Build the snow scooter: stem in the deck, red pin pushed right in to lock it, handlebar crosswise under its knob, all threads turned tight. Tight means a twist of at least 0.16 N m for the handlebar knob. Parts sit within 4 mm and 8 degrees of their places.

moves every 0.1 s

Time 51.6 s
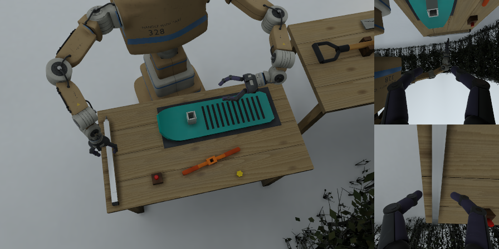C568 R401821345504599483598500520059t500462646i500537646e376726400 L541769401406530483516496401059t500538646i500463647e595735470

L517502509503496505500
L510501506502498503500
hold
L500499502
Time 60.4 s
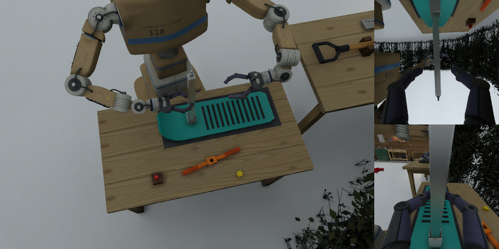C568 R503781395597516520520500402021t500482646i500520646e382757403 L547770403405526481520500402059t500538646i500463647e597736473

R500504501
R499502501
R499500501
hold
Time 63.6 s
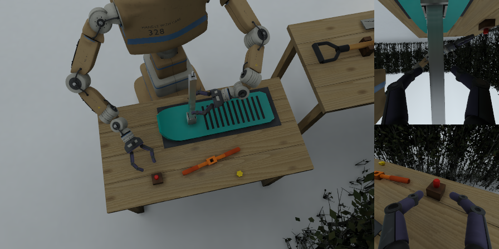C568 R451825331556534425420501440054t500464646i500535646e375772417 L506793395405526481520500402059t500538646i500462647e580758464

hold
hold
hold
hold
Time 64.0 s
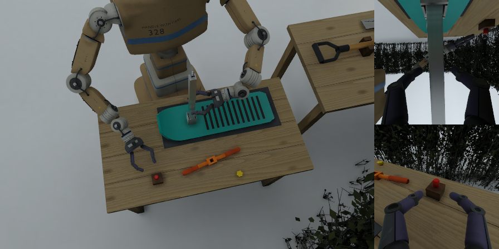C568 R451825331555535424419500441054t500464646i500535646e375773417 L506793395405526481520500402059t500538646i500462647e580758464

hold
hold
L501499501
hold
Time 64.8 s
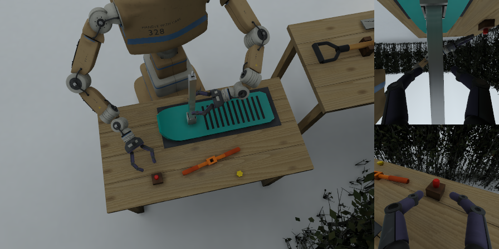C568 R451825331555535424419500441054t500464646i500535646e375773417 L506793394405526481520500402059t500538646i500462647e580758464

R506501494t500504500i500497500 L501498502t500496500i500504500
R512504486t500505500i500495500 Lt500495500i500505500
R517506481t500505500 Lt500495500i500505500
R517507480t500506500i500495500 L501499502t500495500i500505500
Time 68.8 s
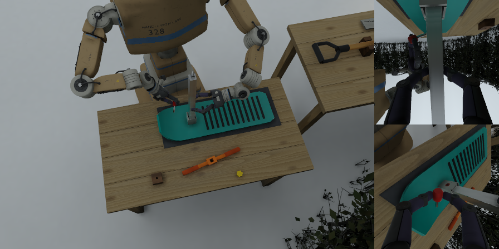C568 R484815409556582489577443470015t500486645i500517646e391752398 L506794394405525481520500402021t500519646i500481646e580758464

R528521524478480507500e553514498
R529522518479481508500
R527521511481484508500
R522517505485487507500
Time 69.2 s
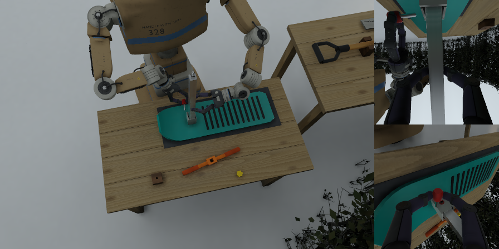C568 R495824415551583479586449506015t500486645i500517646e412757398 L506794394405525481520500402021t500519646i500481646e580758464

R517514502489490506500 L500504502
R511509499493494504500
R506505499496496502500
R503501500
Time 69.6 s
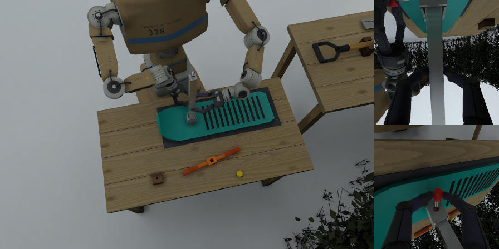C568 R499828415548584476587455519015t500486645i500517646e420759400 L506794394405525481520500402021t500519646i500481646e580758464

hold
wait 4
Rt500523489i500465480
hold
hold
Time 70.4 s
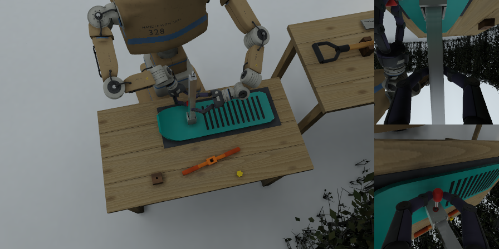C568 R500828415549584476587455519015t500486645i500517646e420759400 L506794394405525481520500402021t500519646i500481646e580758464

hold
hold
R499499500
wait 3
R499499499499500500500
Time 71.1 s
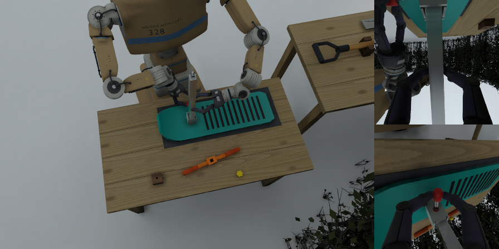C568 R499828414549584476587455519015t500486645i500517646e420759400 L506794394405525481520500402021t500519646i500481646e580758464

R499500497498500500500
R500500496498501499500
R500500495498501499500
R500499495
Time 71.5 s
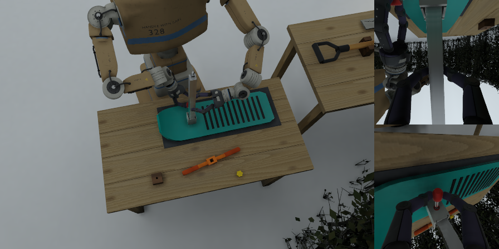C568 R499829412549583473587455519015t500486645i500517646e419759400 L506794394405525481520500402021t500519646i500481646e580758464

R500499495499500500500
R501498495
R501498495
R501498495
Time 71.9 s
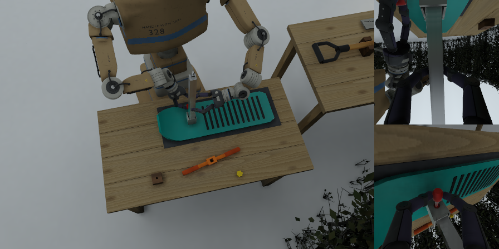C568 R500829410549583473587455519015t500486645i500517646e419759400 L506794394405525481520500402021t500519646i500481646e580758464

R501499495
R501499493
R501499492
R501498491
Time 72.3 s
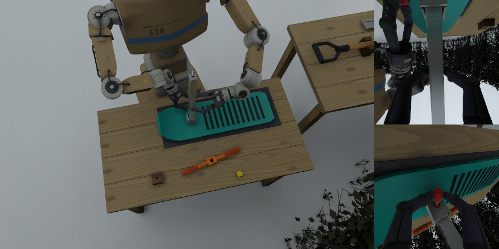C568 R500829409549583473587455520015t500486645i500517646e418759400 L506794395405525481520500402021t500519646i500481646e580758464

R501498491
R501499491
R501499492
R501498491
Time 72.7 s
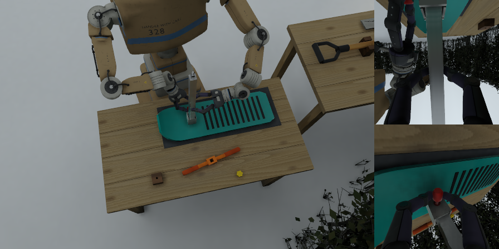C568 R501829407549583473587455520015t500486645i500517646e418758399 L506794394405525481520499402021t500519646i500481646e580758463

R501498491
R501498491
R501499492
R501499491
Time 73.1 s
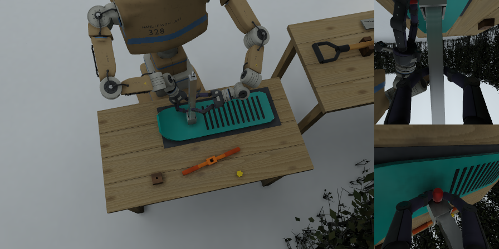C568 R501829404549583473587455520015t500486645i500517646e418758399 L506794394405525481520499402021t500519646i500481646e580758463

R501498491
R501498491
R501498491
R500498492
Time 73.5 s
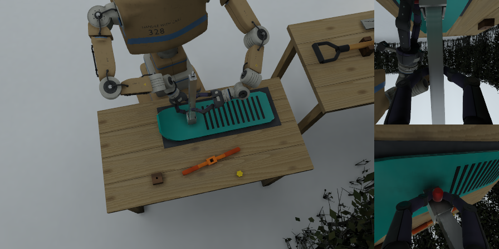C568 R502829403549583474587455520015t500486645i500518646e417757399 L506794394405525480520499402021t500519646i500481646e580758463

hold
R500498494
R499498497
R499498499
R499499501e502497499
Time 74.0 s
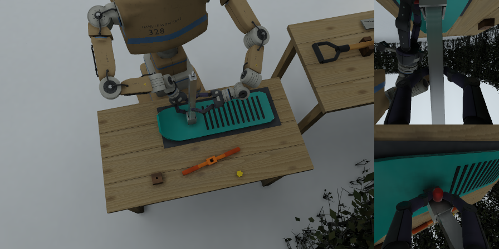C568 R502829403549583473587455520015t500486645i500518646e417757399 L506794394405525481520499402021t500519646i500481646e580758463

R498499503i500464479
hold
hold
hold
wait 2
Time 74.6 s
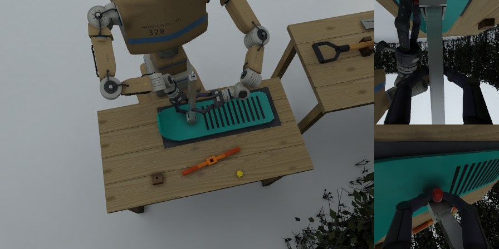C568 R502829403549583473587455519015t500486645i500517646e418757399 L506794394405525481520500402021t500519646i500481646e580758464

R498498503t500513495i500478491 L501504503t500485495i500522491
R497497503t500501500i500498500 L503504503t500499500i500502500
R496495504t500498500i500502500 L506503504t500502500i500498500
R495492504t500497500i500504500 L509500504t500504500i500496500
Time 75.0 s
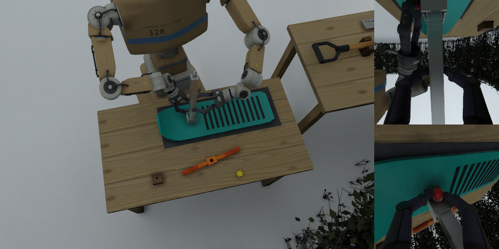C568 R501828403549583473587455519020t500484646i500520647e417756399 L508795395405526481520500402026t500521646i500479647e580758464

R492486506t500489499i500508499 L515495506501499500500t500509499i500492499
R489480507t500477500i500521500 L520491508502498502500t500521499i500479499
R485472510t500481500i500516500 L521490511506496505500t500517500i500483500
R480466512t500488500 L519489515511493509500t500510500
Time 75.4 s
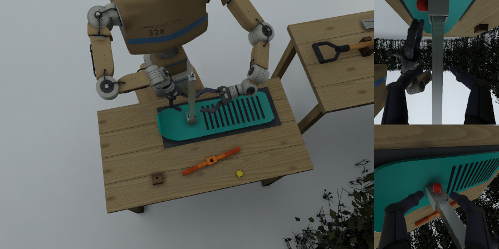C568 R497821406549583473587455520053t500465646i500535647e416753397 L515792397405524479523505403058t500538646i500463647e585758469

R479465512e502470492 L514489520516490514500
R480467511e505460491 L511488523520487517500i500499500
R483472509e507457494 L511488524522486519500
R487479507e506464496 L512490524521487520500e502531546
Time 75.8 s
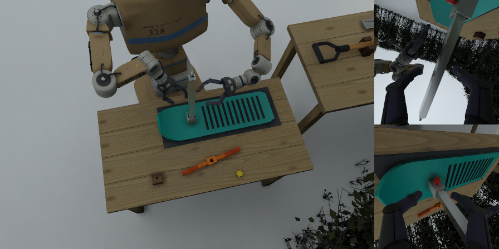C568 R488807410549582472587454520060t500462646i500538647e417738394 L521787406407509465535540415064t500540646i500460647e591768485

R492486505e504474498 L514491523521487520500
R495491503e502482499 L516493523522487521500
R497496502 L517494522521488521500
L518496522521488521500
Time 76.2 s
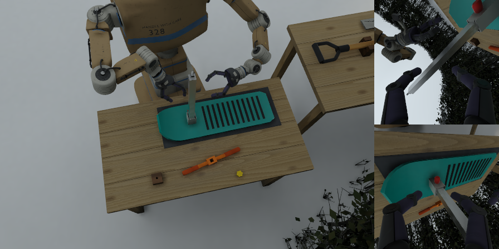C568 R487804411549583473587455519060t500462646i500538647e418730393 L529784415414497450533573440064t500540646i500460647e591778505

L521498521521488521500
L523500521521489521500
L524503520521489521500
L525505519521489521500
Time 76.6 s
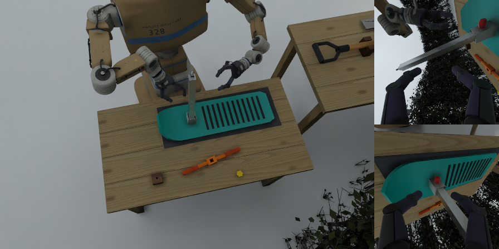C568 R487804411549583473587455519060t500462646i500538647e418730393 L539785422425492434516594470064t500540646i500460647e589781524

L526508519522489521500
L528510519521489521500
L530513519521489521500
L530515519521489521500
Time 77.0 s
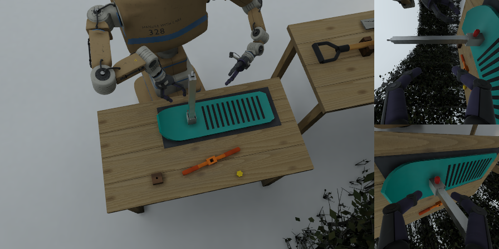C568 R487804411549583473587455519060t500462646i500538647e418730393 L552790430438495422490599501064t500540646i500460647e585780539

L532518519521488521500
L533519519521488520500
L534521520520487520500
L535523520520486520500
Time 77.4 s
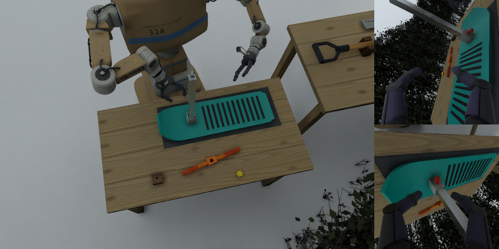C568 R487804411549583473587455519060t500462646i500538647e418730393 L567799437454504412459588526064t500540646i500460647e581777550

L536524521519485520500
L537525522519485519500
L537527523519484519500
L538528524519483519500
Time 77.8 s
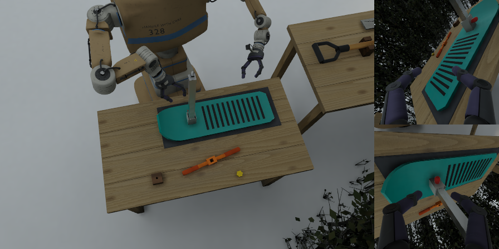C568 R487804411549583473587455519060t500462646i500538647e418730393 L583811446470519406431564535064t500540646i500460647e578775557

L539528526517481520500
L540527527516480519500
L540526528515479518500
L539525528515478518500
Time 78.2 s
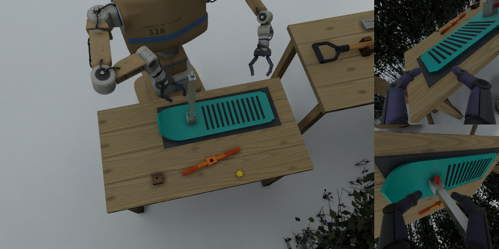C568 R487804411549583473587455519060t500462646i500538647e418730393 L601823457489535407410535524064t500540646i500460647e575774561

L539522529513477518500
L539518530511475517500
L536513529508476515500
L531508526506479514500
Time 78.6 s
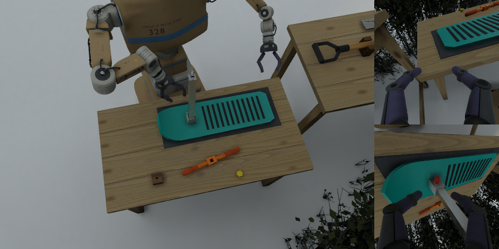C568 R487804411549583473587455519060t500462646i500538647e418731393 L617831469509548413401511495064t500540646i500460647e571774563

L525504522504482512500
L519501517502486509500
L512499511501491505500
L506498506501495502500
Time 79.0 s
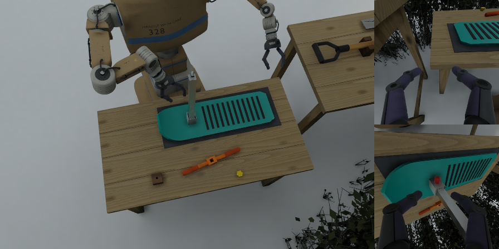C568 R487804411549583473587455519060t500462646i500538647e418731393 L625832475518552417402500479064t500540646i500460647e570774564

L502498503
L500498501500499500500
hold
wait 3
L497498499
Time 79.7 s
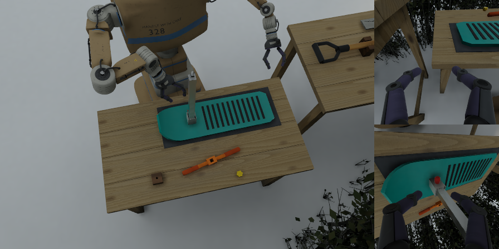C568 R487804411549583473587455519060t500462646i500538647e418731393 L625832475519552417403499477064t500540646i500460647e570774564

hold
hold
hold
B500500499
B499502495
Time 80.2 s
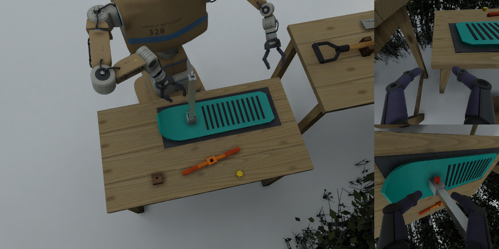C568 R487804411549583473587455519060t500462646i500538647e418731393 L625832475519552417403499477064t500540646i500460647e570774564

B498504487
B497507479
B496510471
B495513464
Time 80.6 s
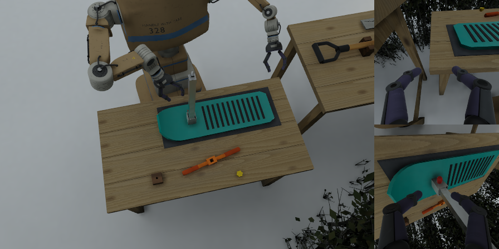C568 R484804413547583470588455514060t500462646i500538647e414730398 L625832468514552416401500483064t500540646i500460647e575774561

B495515458
B494518451
B493520444
B492522437
